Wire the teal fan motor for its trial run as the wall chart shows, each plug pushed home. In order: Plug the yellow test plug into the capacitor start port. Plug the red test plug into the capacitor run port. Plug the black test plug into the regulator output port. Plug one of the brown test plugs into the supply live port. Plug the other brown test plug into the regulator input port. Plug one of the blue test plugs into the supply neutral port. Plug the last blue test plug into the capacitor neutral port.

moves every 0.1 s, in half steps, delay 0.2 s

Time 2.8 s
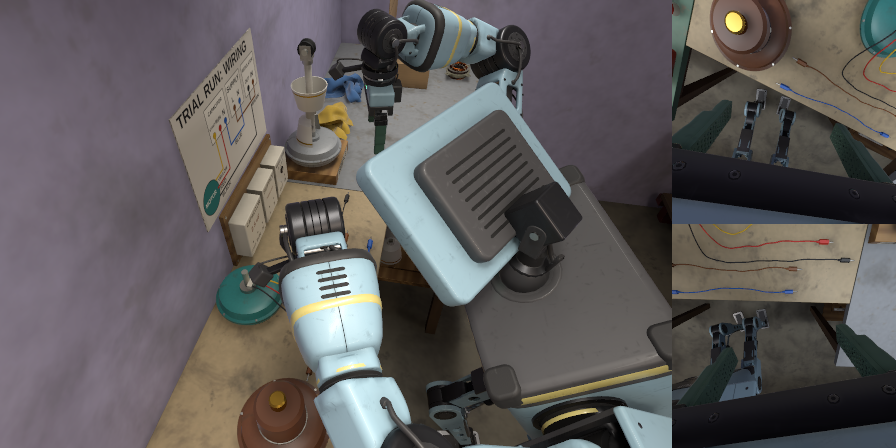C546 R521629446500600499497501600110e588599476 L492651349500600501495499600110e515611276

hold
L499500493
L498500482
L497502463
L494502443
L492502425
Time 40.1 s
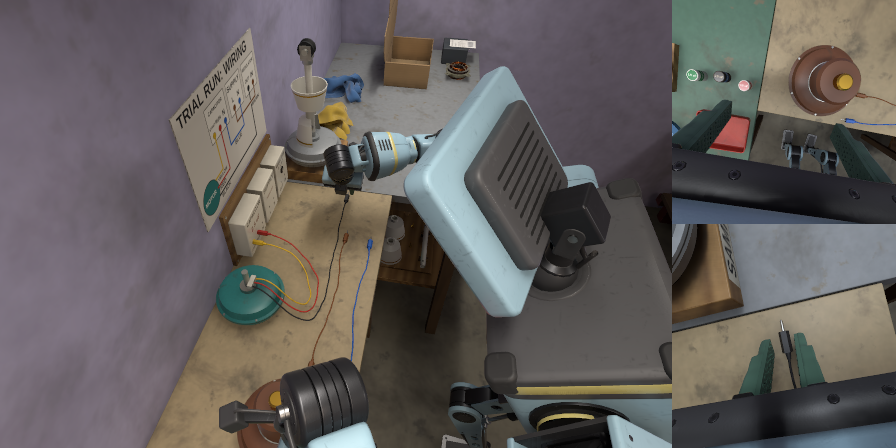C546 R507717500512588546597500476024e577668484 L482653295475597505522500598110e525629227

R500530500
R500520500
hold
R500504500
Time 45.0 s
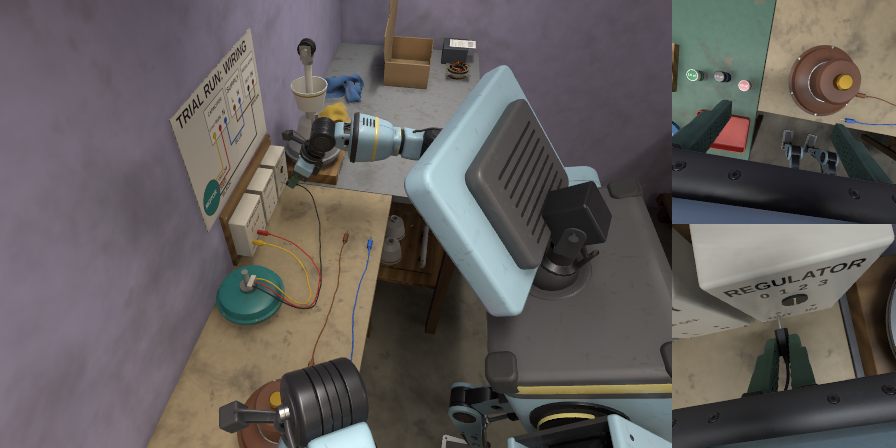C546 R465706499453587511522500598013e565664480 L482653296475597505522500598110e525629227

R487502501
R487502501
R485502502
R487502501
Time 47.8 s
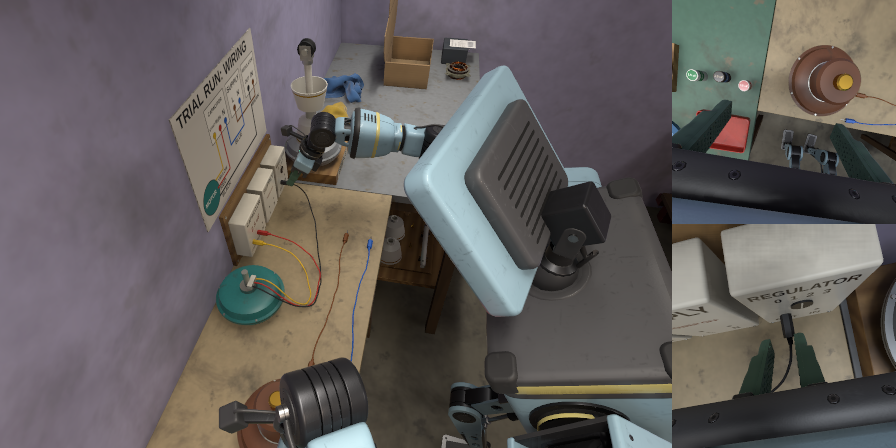C546 R468700496452587509518500598024e569661482 L482653295475597505522500598110e525629227

R560486417499472498500
R561490412499470498500
R561490412499470498500
R556490407499468498500
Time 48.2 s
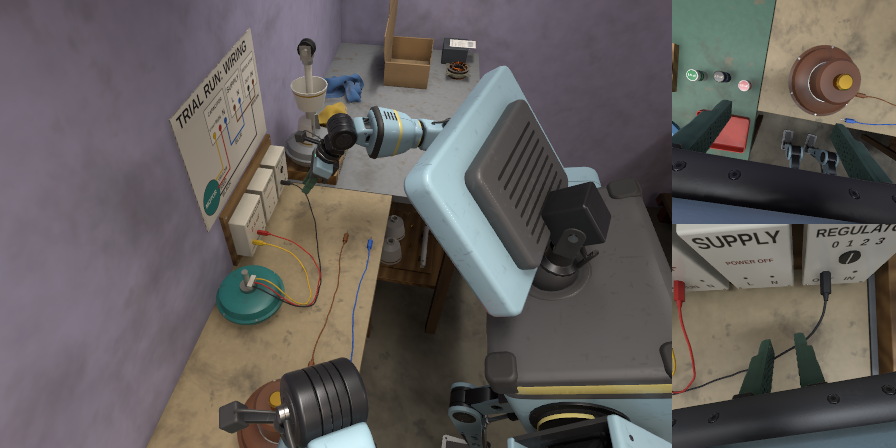C546 R480696478452588500499499600024e581661487 L482653295475597505522500598110e525629227

R550492404499468498500
R535498399499470498500e500496500
R520500399499472498500e486498497
R508504394499472498500e469504491
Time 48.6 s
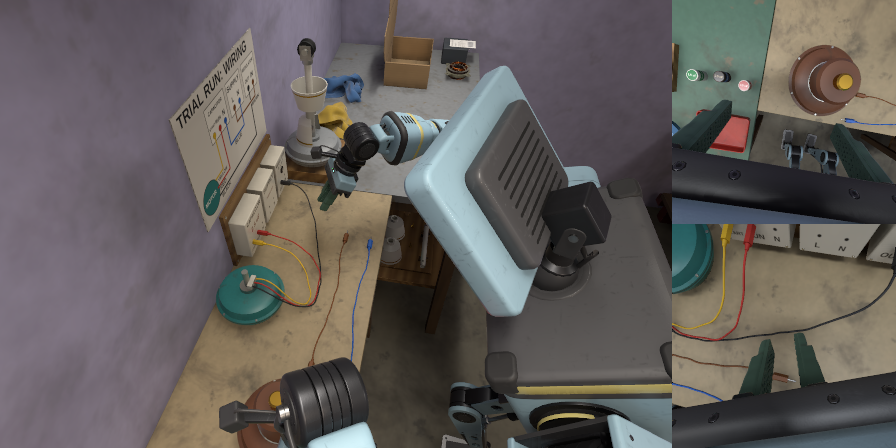C546 R490694457454588489476499597024e586660489 L482653296475597505522500598110e525629227

R499506391499472498500
R496506390500472500500
R496506393500472500500
R497508392498474501500
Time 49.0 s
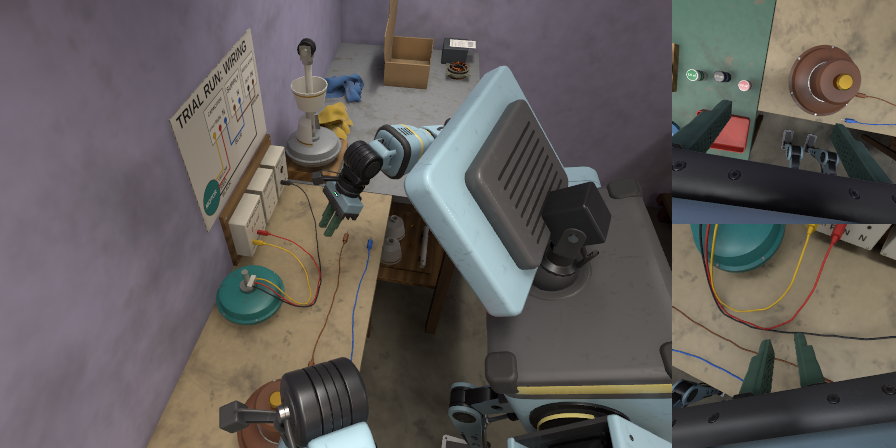C546 R491695433458588480456499590024e577662485 L482653295475597505522500598110e525629227

R497508392498474501500e437506466
R496506393500472500500
R496504393500472500500
R497506392499474498500
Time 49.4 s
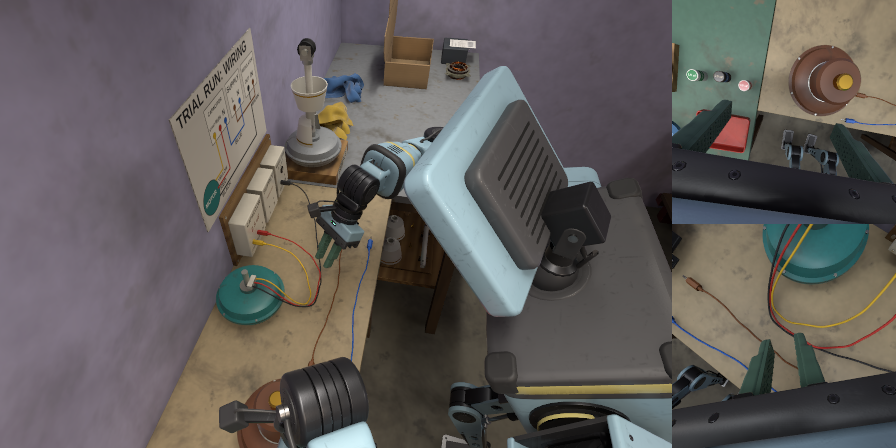C546 R490697409463588472438499579024e563664478 L482653296475597505522500598110e525629227

R497508392499474498500
R495510395498472501500
R492516397498470501500e444508438
R488522402500468500500e446508434
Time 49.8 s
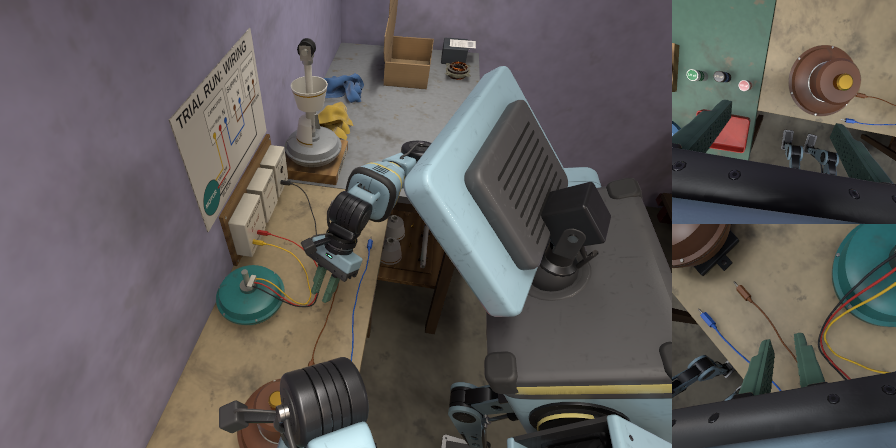C546 R488699385470588464423500564024e548667466 L482653295475597505522500598110e525629227

R483528407500466500500e452512433
R486538422500466500500
R488540442498466501500
R493542465498468501500
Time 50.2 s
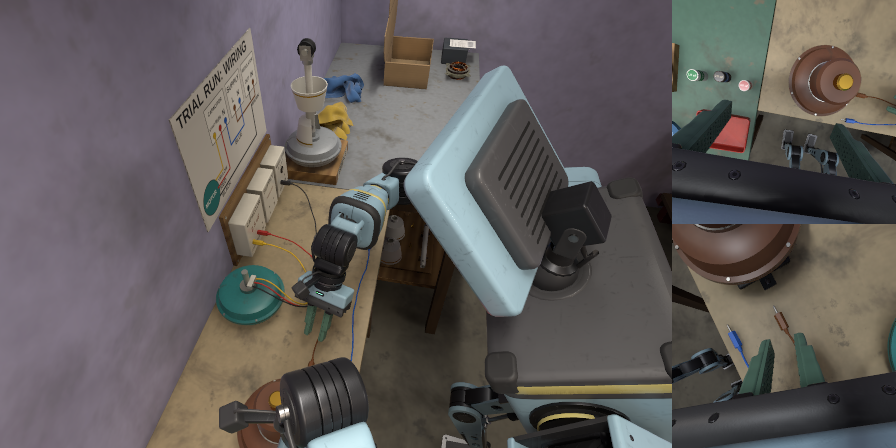C546 R485705365481589458409500542024e538670451 L482653295475597505522500598110e525629227

R494540483501474502500
R498530492500482500500
R499518498500490500500
R500508500500496500500
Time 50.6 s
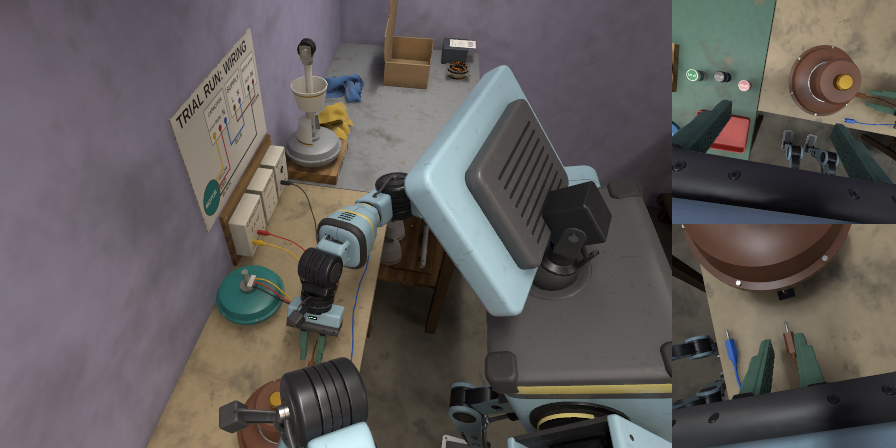C546 R483714360489588455403500523024e536674445 L482653295475597505522500598110e525629227

hold
hold
R498512504
R495526508
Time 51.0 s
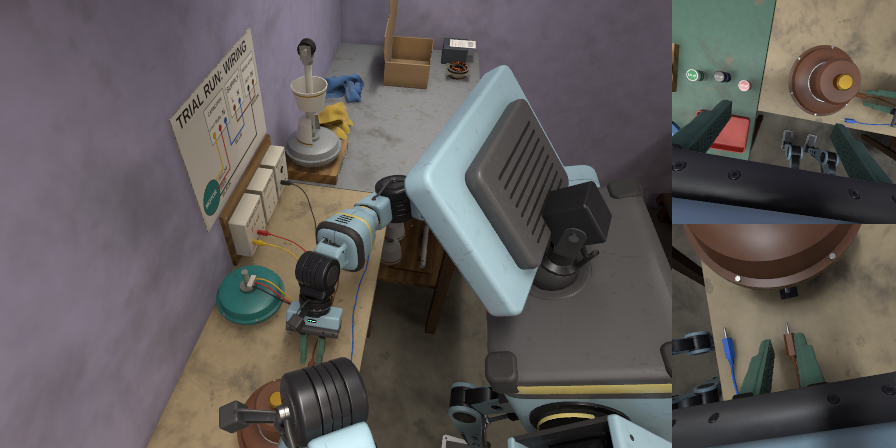C546 R483715360490588454402500521024e536675445 L482653295475597505522500598110e525629227

R495534508500502500500
R498536504
R498530501
R500520500
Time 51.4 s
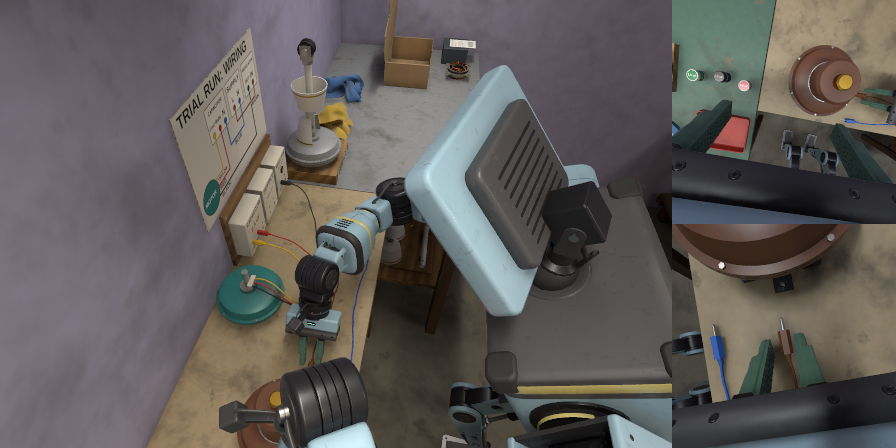C546 R483722361490588454402500522024e537678445 L482653296475597505522500598110e525629227

R500510500
hold
hold
R500504500500502500476
hold
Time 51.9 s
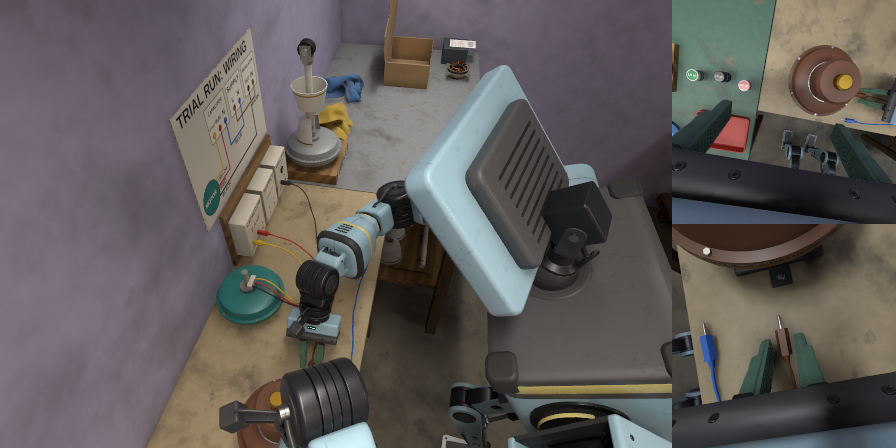C546 R483724361490588454402500522024e537679445 L482653295475597505522500598110e525629227

hold
hold
hold
hold
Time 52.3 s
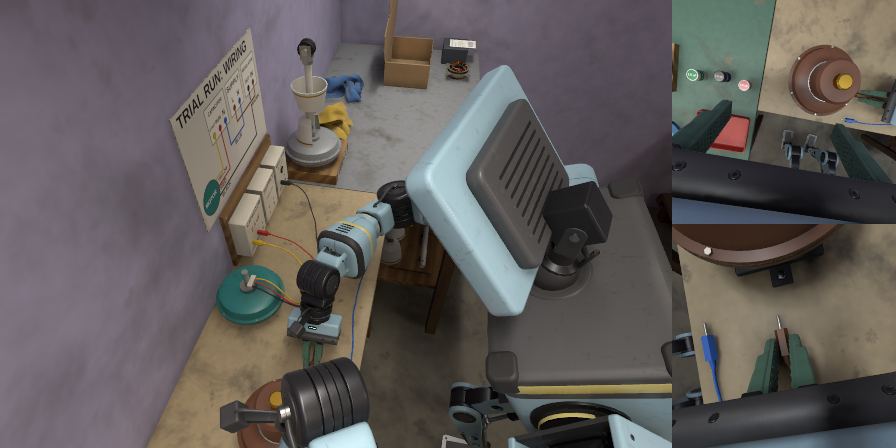C546 R483724361490588454403500522013e537680445 L482653295475597505522500598110e525629227

R498496501501502502500
R498488501501506502500
R499474503500512500500
R502460508500516500500
R508450521500522500500e506472529
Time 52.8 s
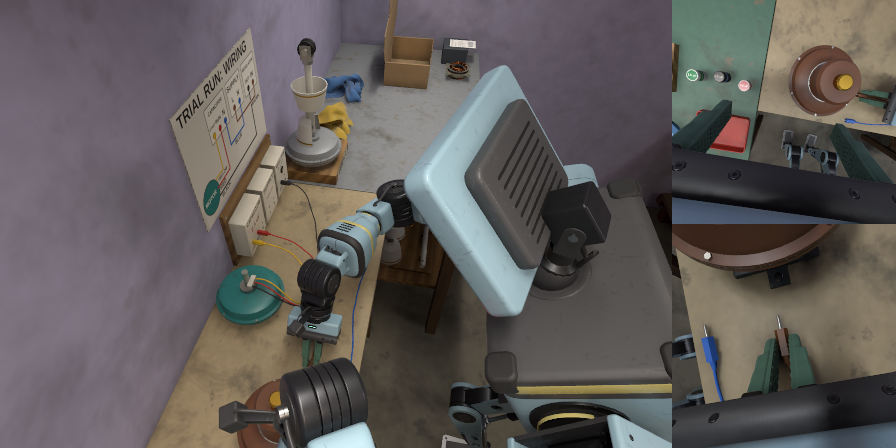C546 R483721362487588455404500527013e537678446 L482653295475597505522500598110e525629227

R511446538500528500500e513468541
R516448558500530500500e526472554
R521448574499530498500e536472563
R523452584499530498500
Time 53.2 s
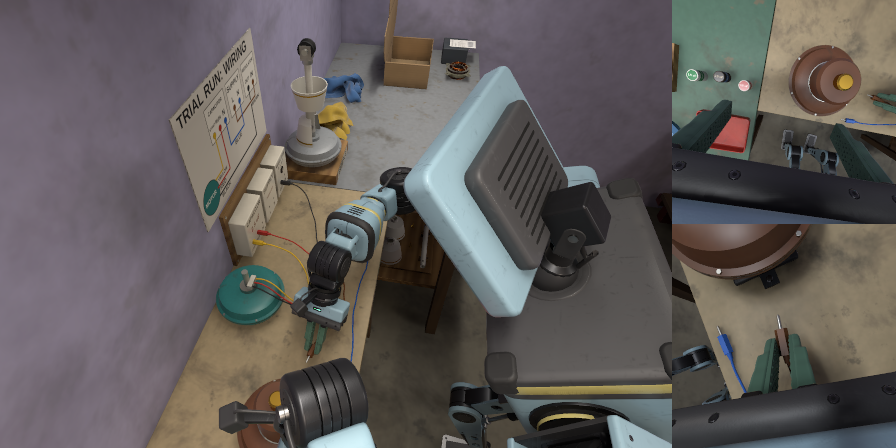C546 R485710370478588459411499546013e541672455 L482653295475597505522500598110e525629227

R520458591500530500500
R516468596500532500500
R515476598502530499500
R512482600500530500500e564480555
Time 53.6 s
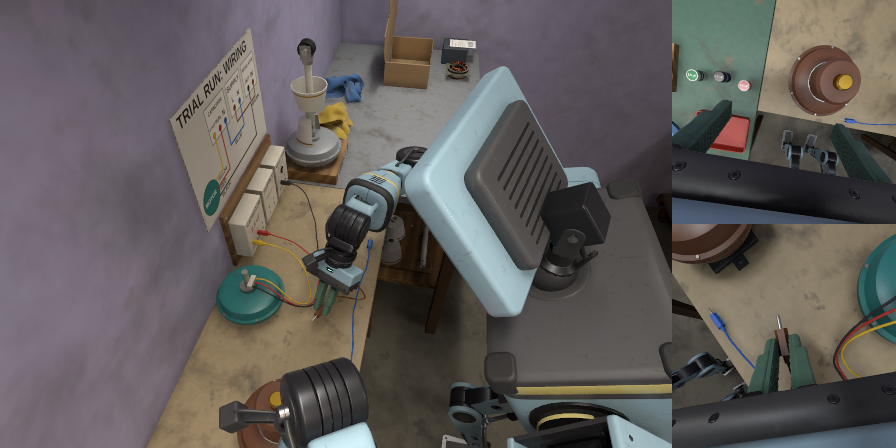C546 R490701387470588464423500563013e549668466 L482653295475597505522500598110e525629227

R509488604500530500500
R508490605500530500500
R509490604502528499500
R509490604502528499500
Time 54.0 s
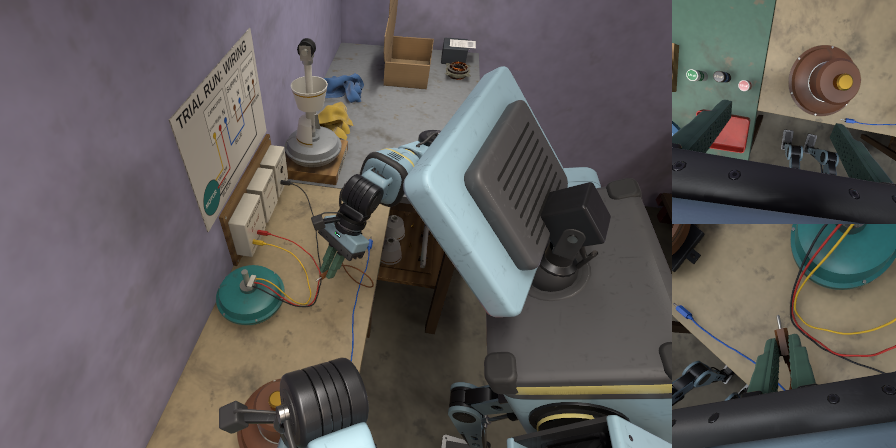C546 R493697412461588473442500582013e567664481 L482653296475597505522500598110e525629227

R507490604500530500500
R496494601500530500500e553486522
R484496596500530500500e533484513
R465502589500532500500
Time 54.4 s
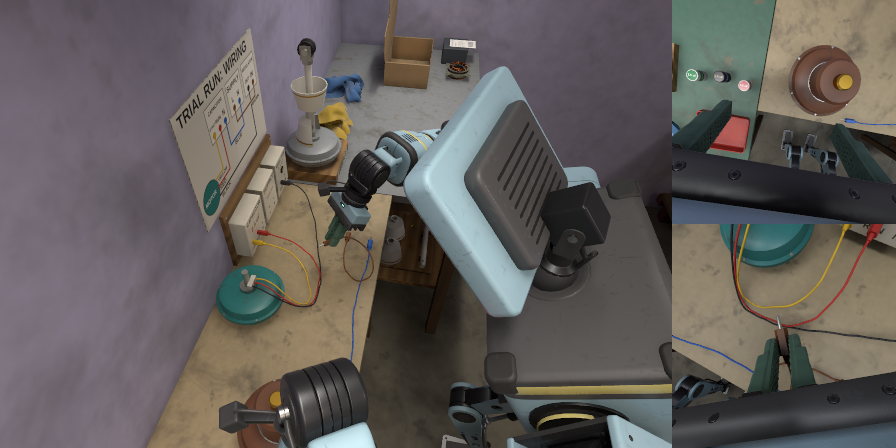C546 R494695435456588482462500592013e581662487 L482653296475597505522500598110e525629227

R449510585500532500500
R436512579502532499500
R430516573502532499500
R429518564501530502500
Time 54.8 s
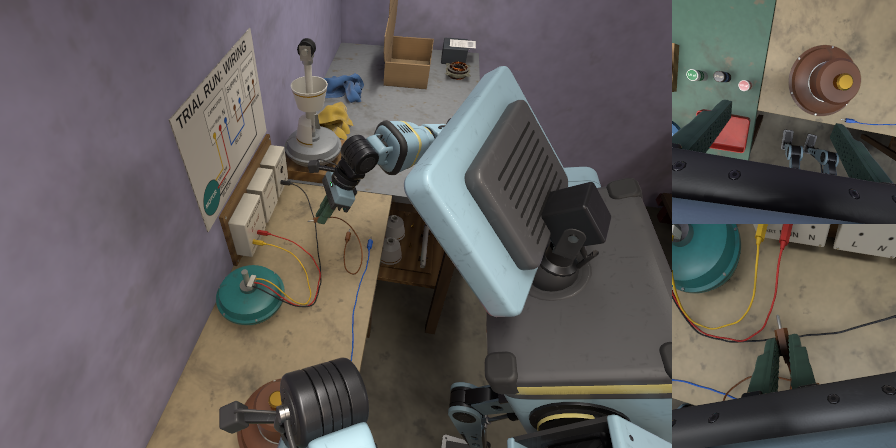C546 R484696455454588493485500599013e579662487 L482653296475597505522500598110e525629227

R434520557501530502500
R438524545501528502500
R445526533502524503500e459504478
R453524524502520503500
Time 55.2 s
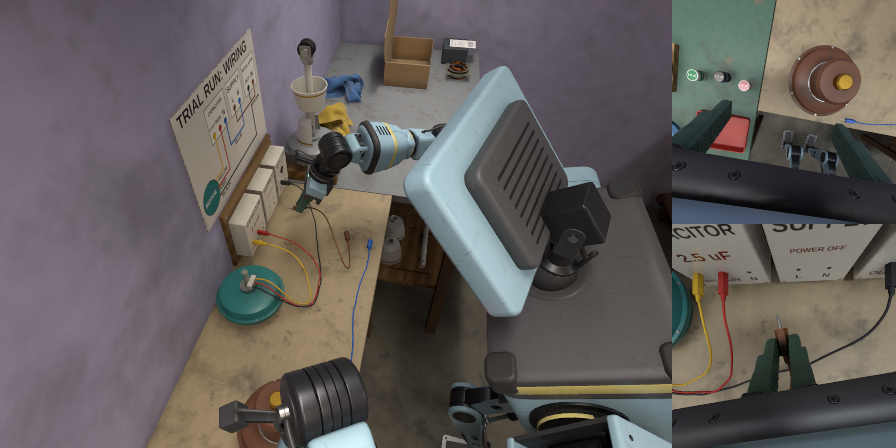C546 R470701468453588503508500600013e569664482 L482653296475597505522500598110e525629227

R461518517501518502500
R475516508501512502500
R484510505501506502500
R492504502
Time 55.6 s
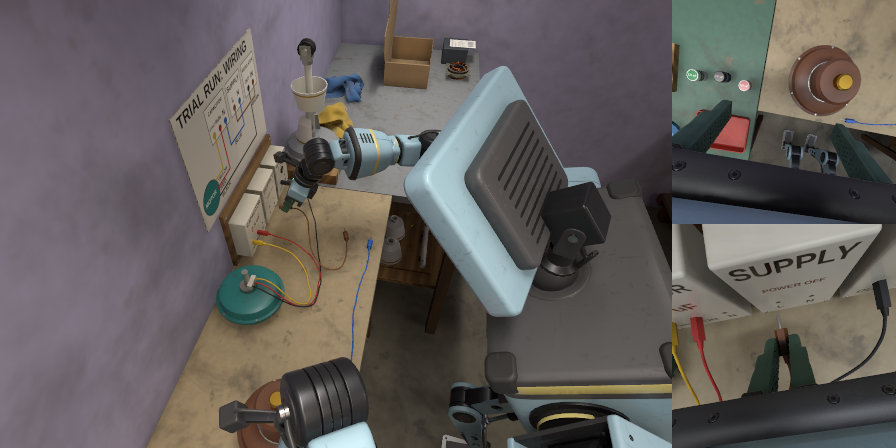C546 R461705472453588510521500598013e563665478 L482653295475597505522500598110e525629227

hold
hold
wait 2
R498500501500502500500
R496502500
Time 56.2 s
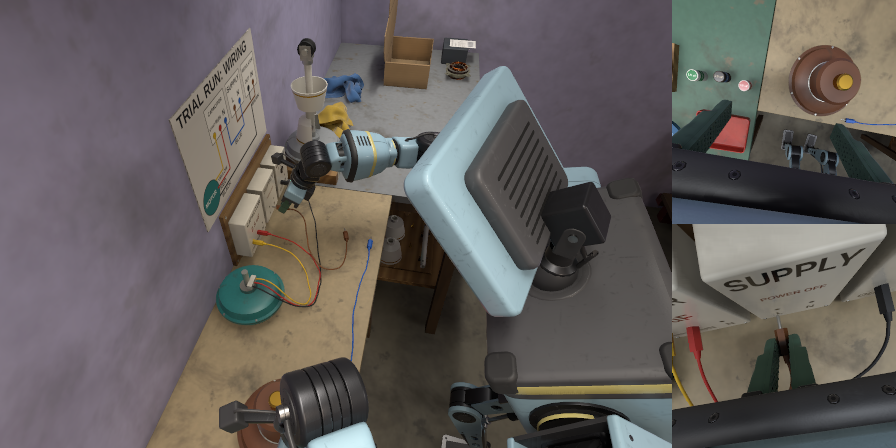C546 R460706472453587511522500598013e562665477 L482653295475597505522500598110e525629227

R493504500
R491502501
R490502503498500501500
R490500503
